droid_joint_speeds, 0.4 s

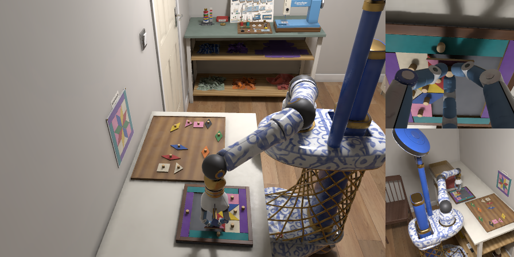R joints -81 73 -60 61 59 74 57, 404 498 852, 0 0 -100, 89 -46 0, 7, tips 0 -12 146, 10 5 146, -10 6 146. Torso joints 531. Base. Camera 377 1150 1717, 10 -80 -59, -99 -9 -5

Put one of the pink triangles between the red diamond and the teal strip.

[0.01, 0.04, 0.04, 0.01, 0.01, -0.06, -0.02, 1.00, 0.000, 0.000, 0.000, 0.000, 0.000, 0.000, 0.000, 0.000, 0.000, 0.000, 0.000, 0.000, 0.000]
